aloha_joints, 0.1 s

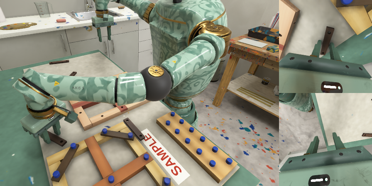R joints 138 67 -110 131 -108 111 -77, 387 -279 141, 1 -1 -100, 97 22 1, 46. L joints 94 27 -76 50 113 -100 3, 688 252 23, 12 -13 -98, 76 66 0, 28. Torso joints 239. Base. Camera 555 671 454, -31 -74 -60, -93 37 1
[1.639, 0.474, -1.331, 0.871, 1.980, -1.753, 0.059, 0.26, 2.407, 1.164, -1.924, 2.279, -1.887, 1.937, -1.349, 0.42, 0.239, 0.000, 0.000, 0.000]

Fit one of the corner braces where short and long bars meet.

[1.639, 0.474, -1.330, 0.868, 1.981, -1.754, 0.056, 0.00, 2.407, 1.164, -1.924, 2.279, -1.886, 1.937, -1.349, 0.42, 0.239, 0.000, 0.000, 0.000]
